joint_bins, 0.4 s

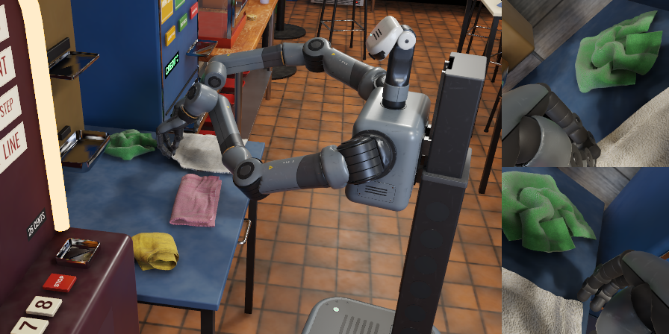R joints 93 51 -103 54 -78 43 -157, 754 -197 805, -3 0 -100, 100 2 -3, 48, tips 16 14 123, 26 79 125, 6 79 125, -15 78 121. L joints 63 13 -43 71 21 -91 62, 707 8 820, -3 1 -100, -97 -23 2, 0, tips 14 -43 123, 24 -48 124, 6 -50 125, -13 -48 121. Torso joints 471. Base. Camera -99 1521 1705, 29 -83 -48, -94 -35 3

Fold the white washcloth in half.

126 124 126 126 125 126 135 124 129 129 128 128 128 127 128 127 127 128 128 128 128 128 128 128 128 128 128 0 128 128 128 128 128 128 128 128 128 128 128 128 128 128 128 128
